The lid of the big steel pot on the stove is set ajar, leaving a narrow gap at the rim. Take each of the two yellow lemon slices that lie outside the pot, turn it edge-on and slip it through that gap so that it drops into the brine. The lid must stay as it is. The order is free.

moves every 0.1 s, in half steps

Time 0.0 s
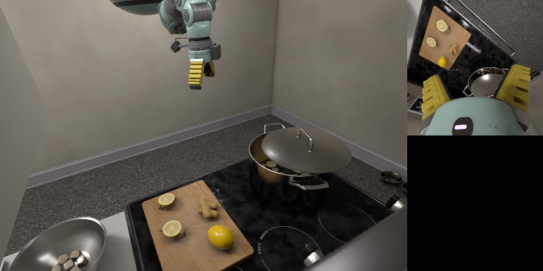C530 R495551421500600500533500594087e473504455

R500500500500500500487
R503504497499504494500
R505510491499510489500e499520502
R505518481495518481500e496528502
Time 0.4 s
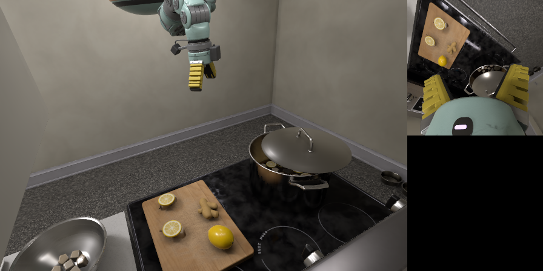C530 R495552420506600499538499592083e473506455

R504524473492526472500e488532511
R499530466487532471500e486532517
R492534460482538472500e484532523
R480536461479542475500
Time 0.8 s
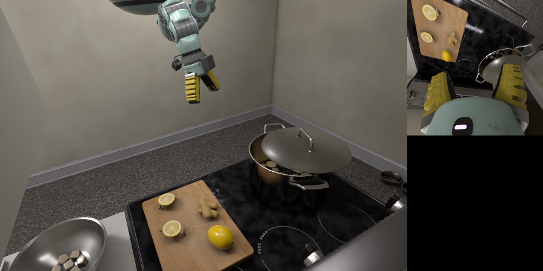C530 R495559412524596486559497581075e470513458

R469532462477546481500
R461526466475548487500
R456522469475548490500
R452514471475548493500
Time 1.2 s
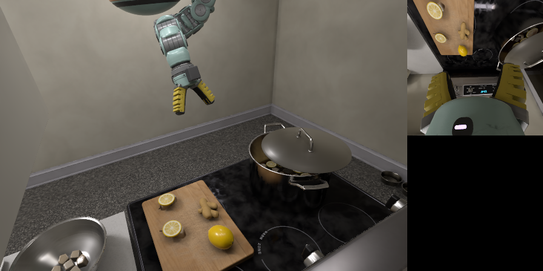C530 R487565405525589462583501556075e467518465

R450508472477550494500e496524533
R446504474478550495500
R442498473479552494500
R436490471482552493500
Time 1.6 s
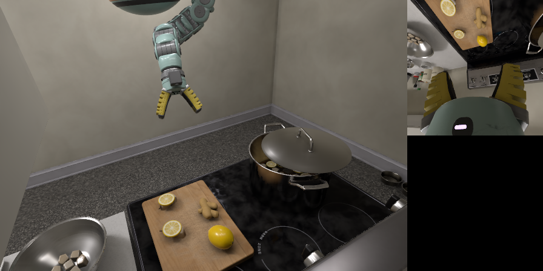C530 R475565400511582443598502522075e466522470

R433484471485552496500
R433482474490548497500
R437480479491544498500
R447478485493534499500
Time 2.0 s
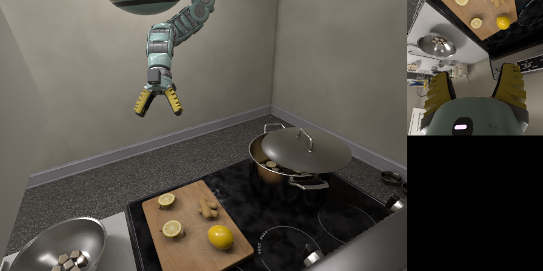C530 R461562395493577437599500488075e465521469

R461480491496526502500
R475486495499516502500
R491494498
hold
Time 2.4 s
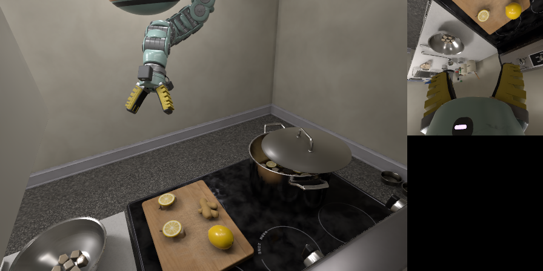C530 R457559394486577437598500479075e465519468

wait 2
R500502500
R500510500e500512500
R500520500e500522500
R500528500e500530500
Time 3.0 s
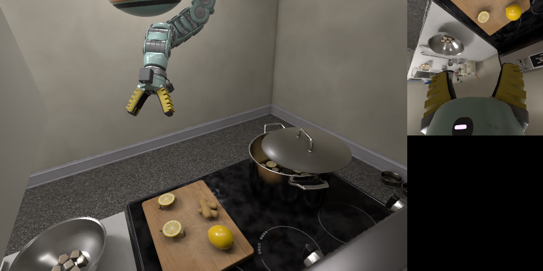C530 R457561394487577437598500479075e465522468

R500534500e500536500
R500544500e500542500
R499552502e502548501
R500552500e502548501
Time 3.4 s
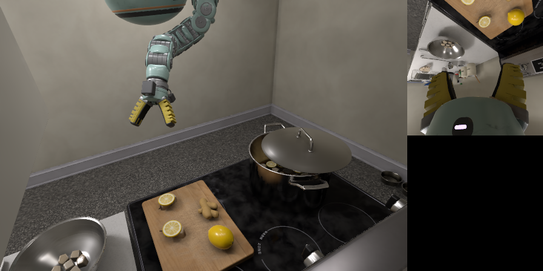C530 R457571394487577437598500479075e465531468

R500548500e502546501
R500544500e500544500
R500542500e499542502
R500546500e500546500
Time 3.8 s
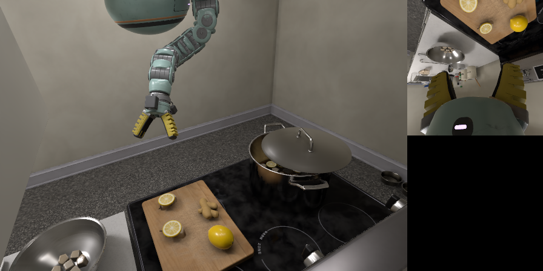C530 R457581394486577437598500479075e465540468

R500546500e500546500
R500546500e500546500
R500546500e500546500
R500546500e500546500
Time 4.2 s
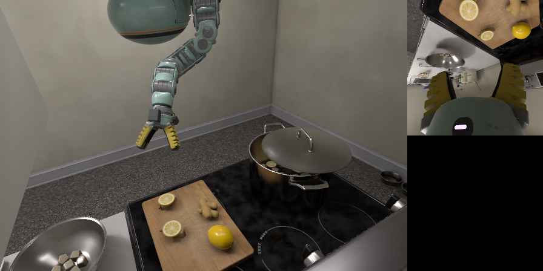C530 R457590394487577437598500479075e465550468

R500546500e500546500
R500546500e500546500
R500544500e500544500
R500540500e500542500
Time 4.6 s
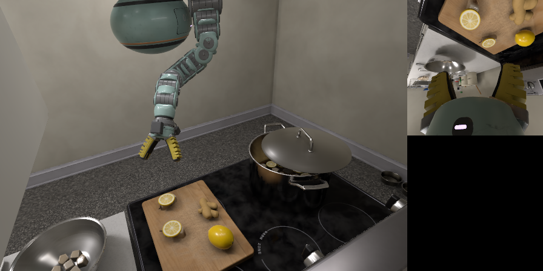C530 R457601394486577437598500479075e465560468

R500540500e500540500
R500540500e500540500
R500540500e500540500
R500542500e500542500
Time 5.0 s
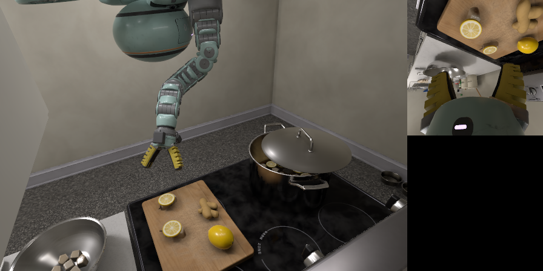C530 R457609394486577437598500479075e465569468

R500542500e500542500
R500542500e500542500
R500540500e500542500
R500540500e499540502
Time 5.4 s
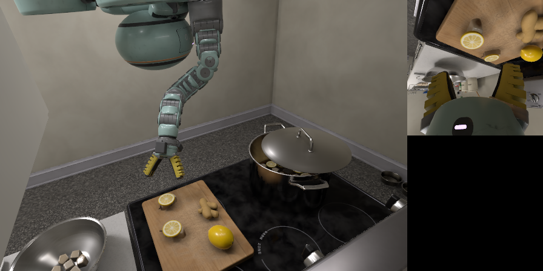C530 R457618394486577437598500479075e465578468

R500536500e497538500
R500528500e497532500
R500516500e497522500
hold
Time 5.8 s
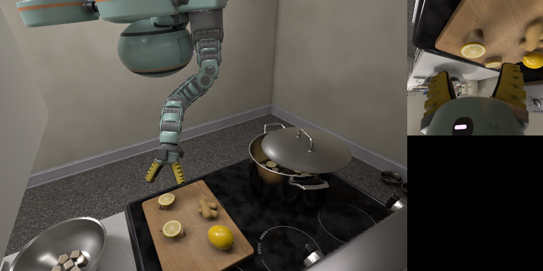C530 R457624394486577437598500479075e465584468

hold
hold
R500504500
hold
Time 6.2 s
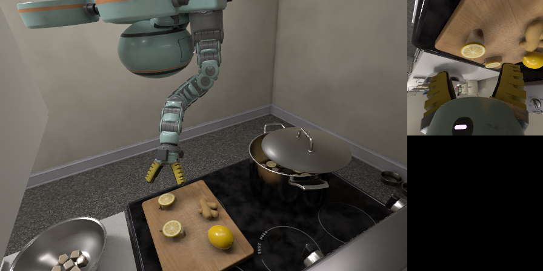C530 R457624394486577437598500479075e465585468

hold
hold
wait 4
R498514493
R497528485
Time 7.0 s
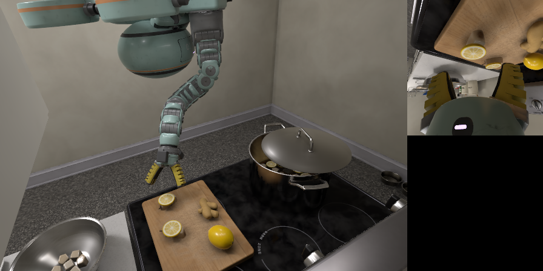C530 R457626393487577437598500479075e465585467

R495542481498500499500
R495552483
R499550489
R501540493
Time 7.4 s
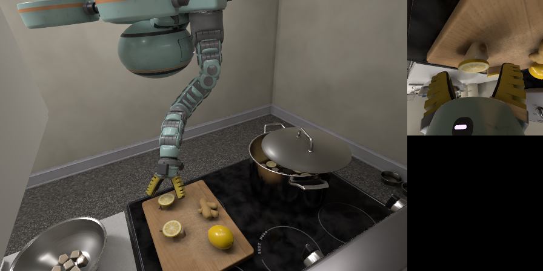C530 R456636390487577437598499479075e469590463

R498528499
R498518499
R500510500
hold
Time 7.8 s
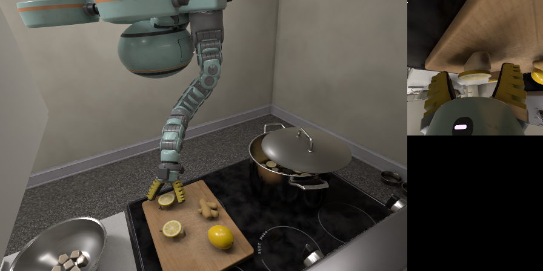C530 R456639389487576437598499479075e470592462

hold
R500502500500500500472
hold
R500500500
hold
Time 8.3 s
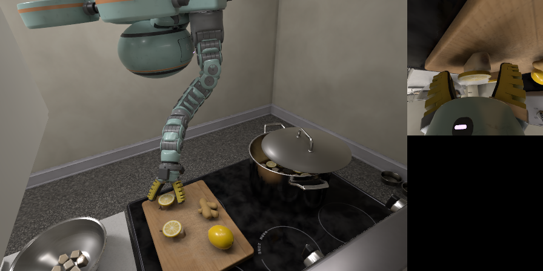C530 R456640389487576437598500479072e470592462

hold
hold
hold
R500500500500500500492
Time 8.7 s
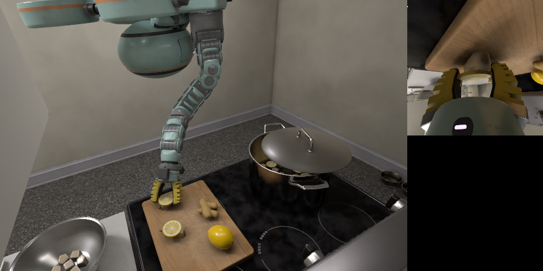C530 R456639389487576437598499479051e470592462

hold
hold
hold
hold
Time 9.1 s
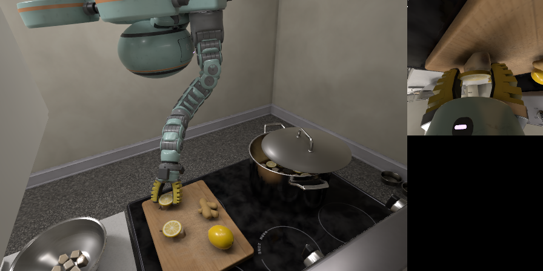C530 R456639389487576437598500479049e470592462

R500500500500500500505
hold
hold
hold
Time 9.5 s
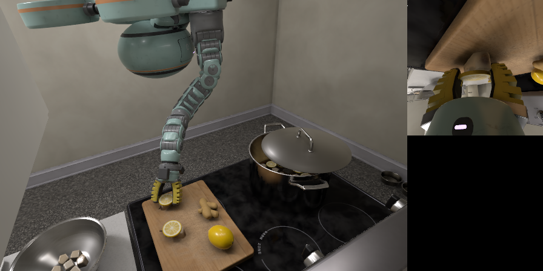C530 R456639389487576437598500479048e470592462

hold
hold
hold
R500486500
R500468500501502498500
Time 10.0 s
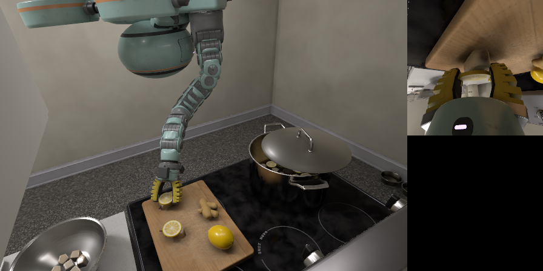C530 R456638389487576437598500479048e470592463

R501456498506504492500
R504450493511506486500
R512450489520512475500
R523452485526518465500
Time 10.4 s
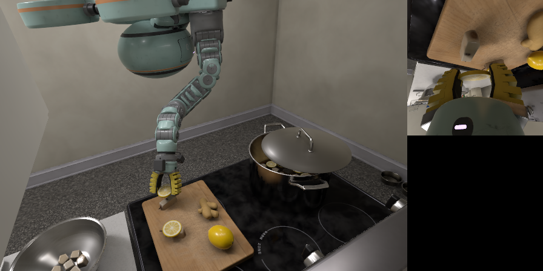C530 R458627388493584446595489472048e468585459

R537450483527522460500
R547454487529524459500
R558458493527526460500
R566460495526528459500
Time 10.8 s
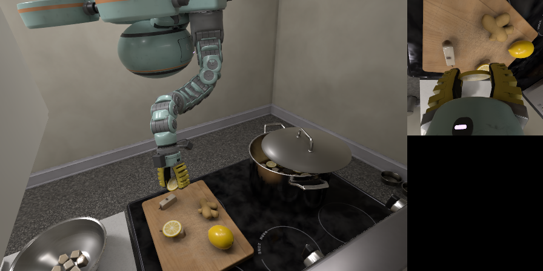C530 R468618386511592463582471451048e469575447

R572462497523530459500
R575464499523530459500
R576464505520532460500
R578464509519532458500
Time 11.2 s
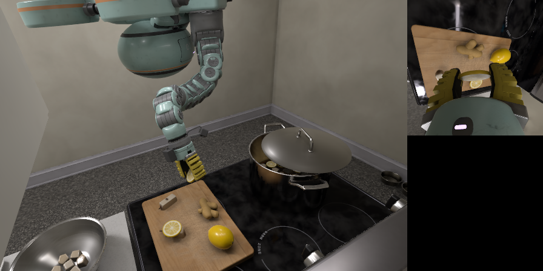C530 R481611386528592472562460432048e472570441

R581464515519532458500
R583460516520532460500
R588458525522530461500
R592460533524528461500
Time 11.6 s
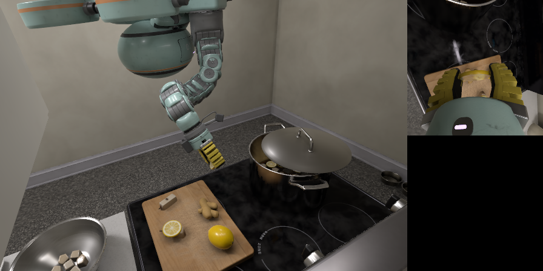C530 R501602391549584476528459413048e472569442

R594462540528524463500
R594462543532522464500
R597464546535520467500
R594470546538518469500e520506501
